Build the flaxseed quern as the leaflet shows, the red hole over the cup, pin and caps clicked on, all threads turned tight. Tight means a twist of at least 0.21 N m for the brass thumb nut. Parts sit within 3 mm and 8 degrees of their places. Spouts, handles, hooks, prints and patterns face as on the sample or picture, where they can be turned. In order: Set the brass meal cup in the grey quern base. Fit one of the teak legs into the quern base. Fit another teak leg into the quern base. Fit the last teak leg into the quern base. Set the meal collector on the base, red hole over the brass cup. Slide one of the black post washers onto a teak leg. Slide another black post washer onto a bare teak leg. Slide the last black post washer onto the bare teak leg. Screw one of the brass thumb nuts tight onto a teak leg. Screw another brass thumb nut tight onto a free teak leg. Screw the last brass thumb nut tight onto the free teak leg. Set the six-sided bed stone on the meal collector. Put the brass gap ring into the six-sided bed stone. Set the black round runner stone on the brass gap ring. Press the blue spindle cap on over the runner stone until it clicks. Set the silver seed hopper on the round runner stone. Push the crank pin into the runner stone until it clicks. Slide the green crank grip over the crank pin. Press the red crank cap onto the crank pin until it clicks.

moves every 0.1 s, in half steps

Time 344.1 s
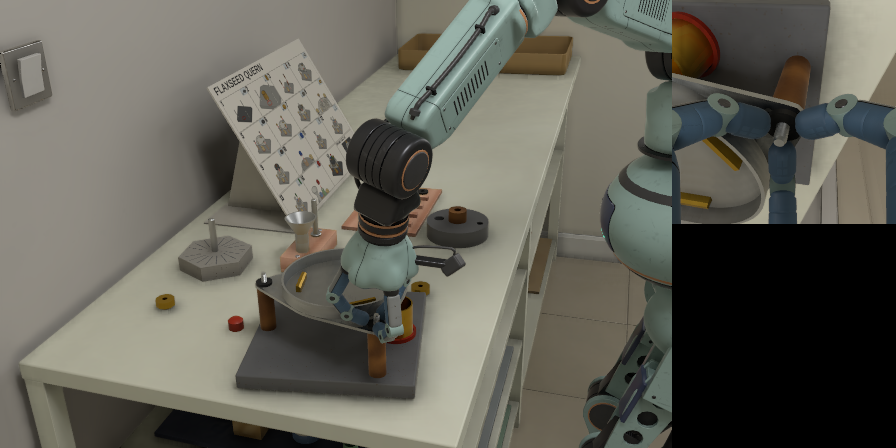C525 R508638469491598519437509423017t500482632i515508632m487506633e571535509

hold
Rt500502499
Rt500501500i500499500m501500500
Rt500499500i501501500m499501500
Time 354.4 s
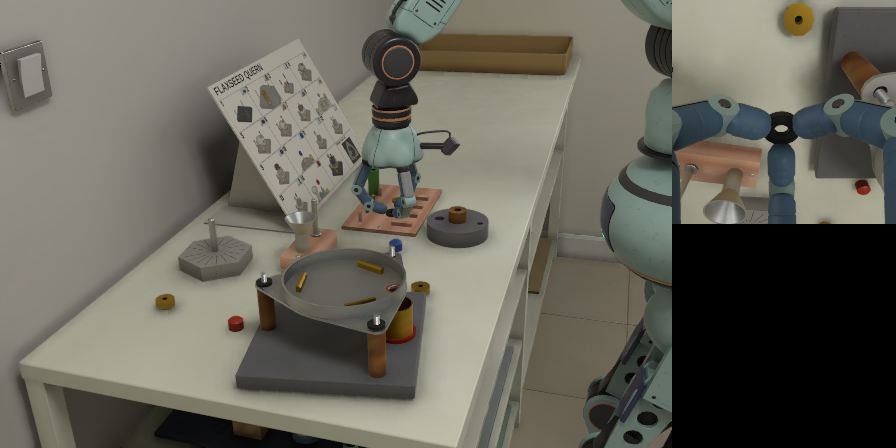C525 R517629535500600500438500421018t500482631i514507632m484507633e576503551

R480508418498502499500
R482514442
R491510472
hold
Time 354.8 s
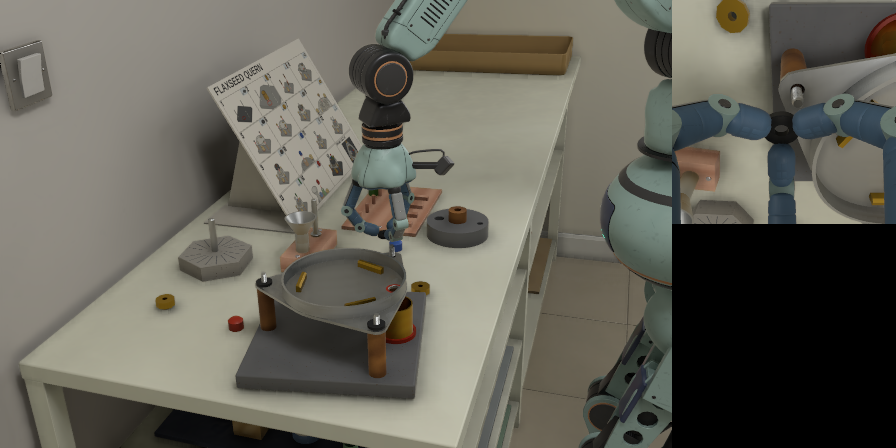C525 R514631522501600500438500422018t500482631i514507632m484507633e573508544

R500500500
hold
R501500498
R512504491497500505500
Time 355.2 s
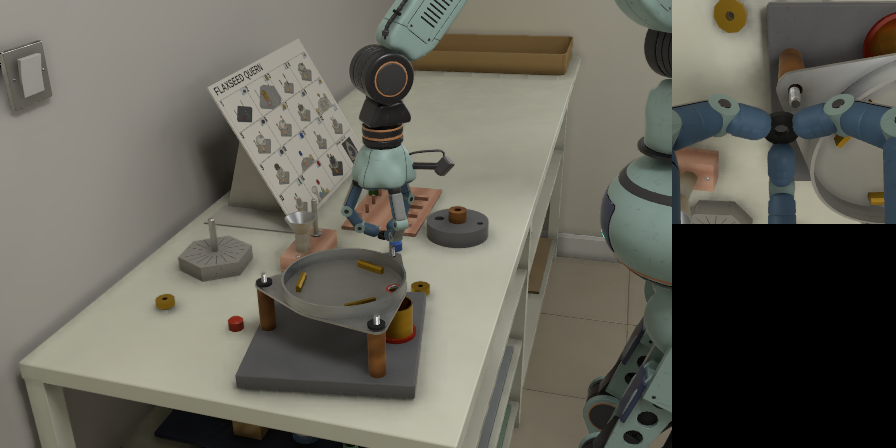C525 R514631522500600499438500422018t500482631i514507632m484507633e573508544

R521510482496500511500
R515512485497500510500
R501514494
R495518502
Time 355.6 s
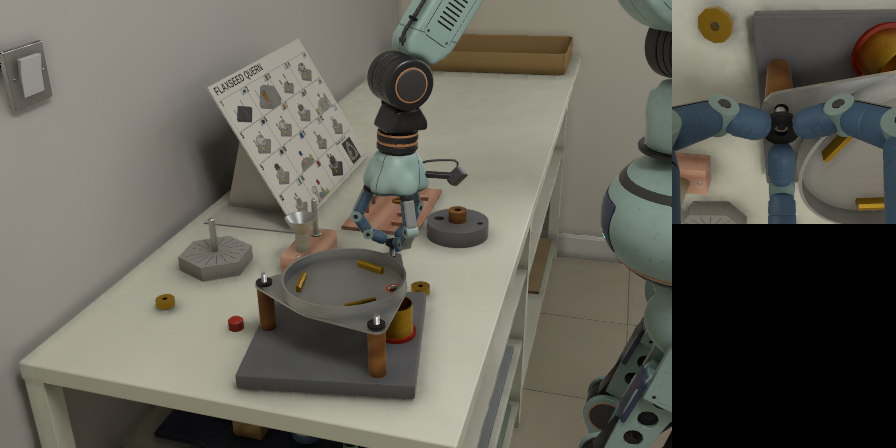C525 R516633519494600497438494422018t500482631i514507632m484507633e574506543

R495522502
R500520500
R500516500t500503499m504499498
R500510500
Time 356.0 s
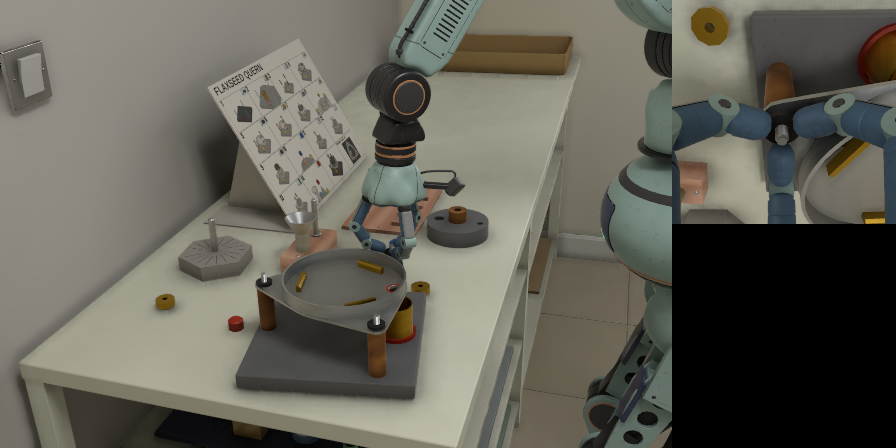C525 R516638519495600497438494422018t500483631i514507632m484507633e572509542

hold
hold
Rt500502499m503499498
Rt500501499i499499499m501499499
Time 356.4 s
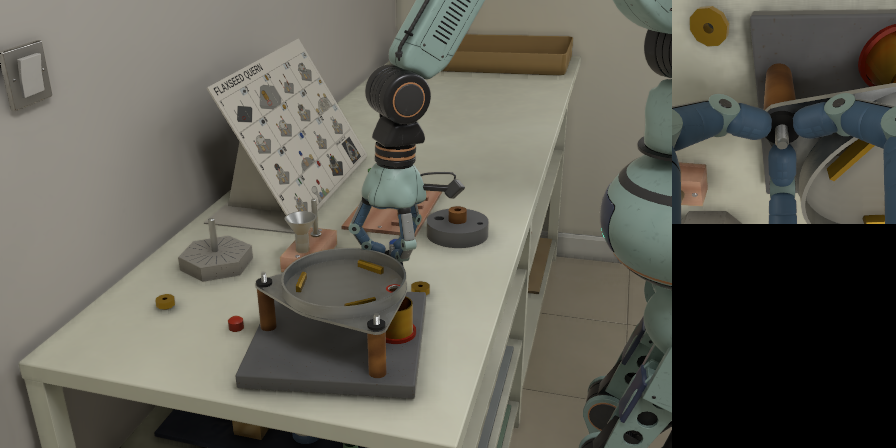C525 R516638519495600497438494422018t500483632i514507633m485508633e572509542

Rt500499500i501501500m499500500
Rt500496500i503502500m497502500
Rt500494500i505503500m495503500
Ri506504500m495504500
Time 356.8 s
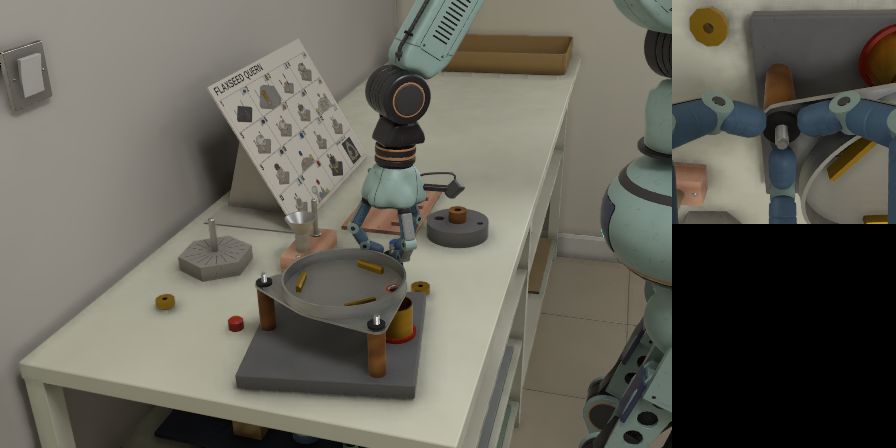C525 R516638519495600497438494422023t500479632i517508632m483509632e572509542

hold
Rt500499501
hold
Ri500501500
R500498500
R500480500
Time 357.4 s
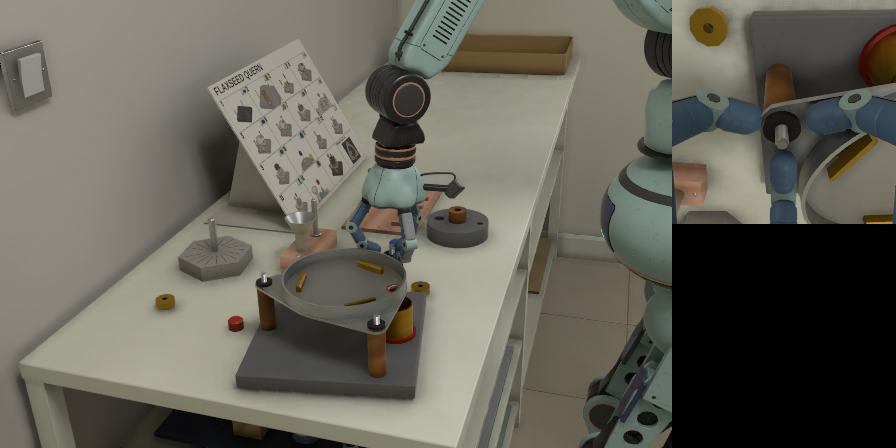C525 R516638519495600497438494422032t500476633i521512632m479512633e572509542

R500464500
R502466501
R502476501
hold
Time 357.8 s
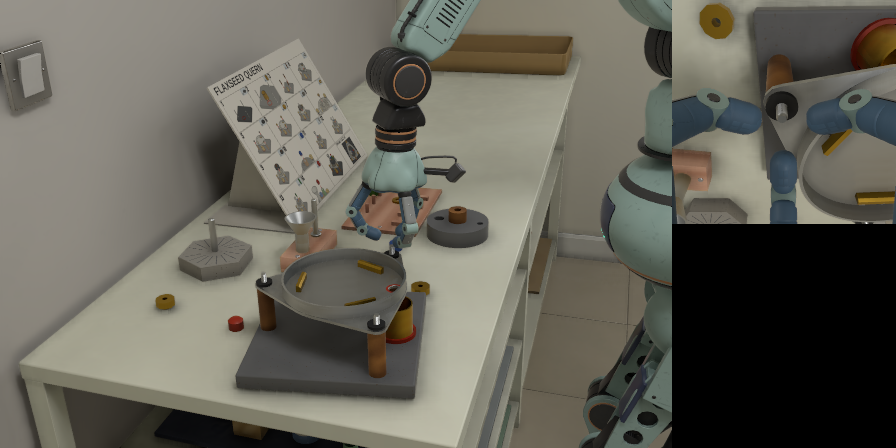C525 R516632519494600497438494422032t500476633i521512632m479512633e575505544

R498496499
hold
R500500500
Rt500499500
Rt500488506i510506507m490506507
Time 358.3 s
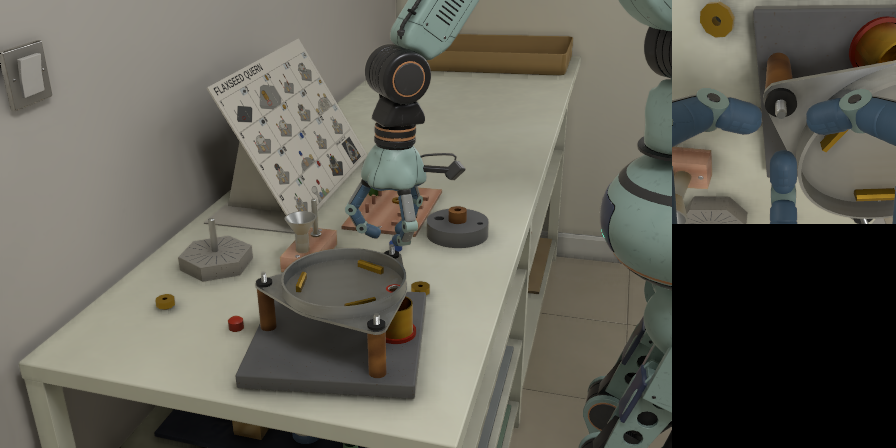C525 R516631519495600497438494422032t500476633i521512632m479512633e575505544

Rt500461511i534520513m466520513
Rt500437504i560535504m440535504
Rt500432490i564537489m436537489
Rt500453485
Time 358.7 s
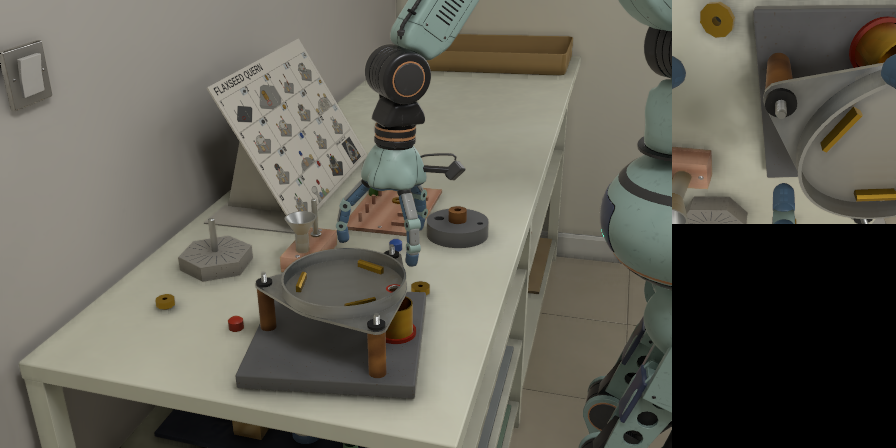C525 R516631519495600497438494422142t500416640i573543642m426542643e575505544

Rt500476488i522513486m478513486
Rt500490494
Rt500496497
R503502502500498500500t500506505i494496504m506497504
